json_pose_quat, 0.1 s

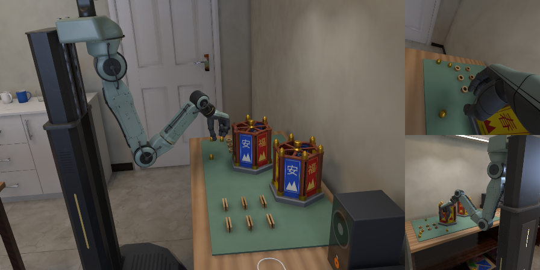R 501 221 137, 4 4 -100, 72 69 5, 35, tips 20 29 148, 31 83 150, 8 83 150, -13 49 79. Base. Camera 394 -1309 774, 2 93 -38, 100 -5 -7
{"arm": {"position": [0.501, 0.221, 0.137], "rotation": [0.012, 0.390, 0.920, 0.024], "gripper": 0.035, "thumb": [0.020, 0.029, 0.148], "index": [0.031, 0.083, 0.150], "middle": [0.008, 0.083, 0.150], "ring": [-0.013, 0.049, 0.079]}, "base": [0.000, 0.000, 0.000]}

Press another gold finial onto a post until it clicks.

{"arm": {"position": [0.476, 0.221, 0.102], "rotation": [0.007, 0.378, 0.925, 0.023], "middle": [0.008, 0.084, 0.150]}, "base": [0.000, 0.000, 0.001]}
